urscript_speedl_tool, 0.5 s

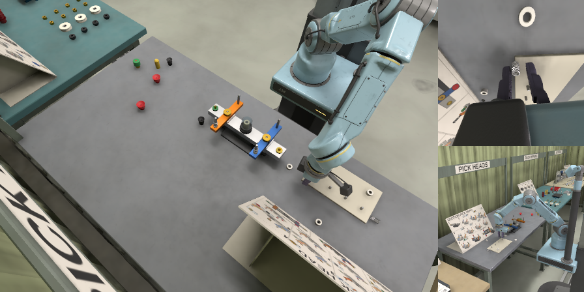R 265 743 317, -1 100 1, 49 0 87, 23. Base. Camera 775, 1 86 50, 100 -1 0

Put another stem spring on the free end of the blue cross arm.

speedl(in_tool([0.000, 0.000, 0.003, 0.00, 0.00, 0.00]), a=5)
rq_move(254)
set_base([0.000, 0.000, 0.000])
